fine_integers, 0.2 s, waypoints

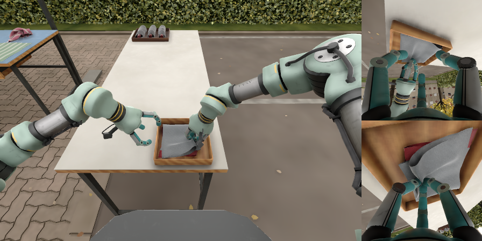R 561 -48 870, 19 24 -95, 58 75 31, 0, tips 0 -8 148, 7 5 149, -4 6 148. L 526 119 950, 30 -46 -84, 60 77 -21, 67, tips 0 42 147, 36 -20 147, -36 -21 147. Base. Head 0 45. Camera 108 1 1423, 70 0 -71, 0 -100 0
56097,-4841,87030,9721,28435,4505,8,0,-823,14846,662,545,14875,-385,621,14827,52624,11857,95002,7844,25290,-5038,6673,0,4162,14691,3591,-2041,14680,-3560,-2067,14653,0,0,0,17,7839

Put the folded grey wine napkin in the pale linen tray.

56355,-4969,87309,9718,28431,4496,1253,0,997,13869,-1387,-789,13396,1476,-810,13417,52620,11882,94981,7844,25290,-5038,6684,0,4172,14689,3605,-2037,14673,-3544,-2094,14665,-3,-1,1,31,7838
